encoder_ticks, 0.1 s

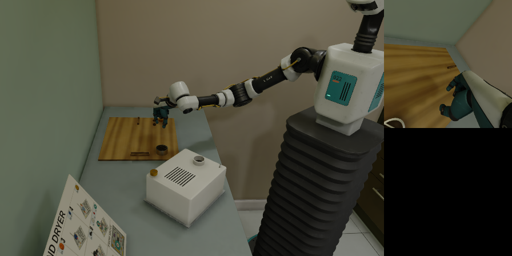R joints 11 46 83 9 -91 82, 391 -628 94, 0 0 -100, 1 -100 0, 22, tips 15 21 124, 15 73 125, 6 43 74, -10 40 66, -21 39 59. Torso joints 433. Base. Camera 1142 363 761, -61 -63 -48, -74 66 8
2169,2576,2988,2148,1018,2983,22,15,21,124,15,73,125,6,43,74,-10,40,66,-21,39,59,433,0,0,2048

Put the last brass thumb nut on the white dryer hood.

2135,2634,2929,2201,1037,3063,22,15,21,124,15,73,125,6,43,74,-10,40,65,-21,39,59,433,0,0,2048
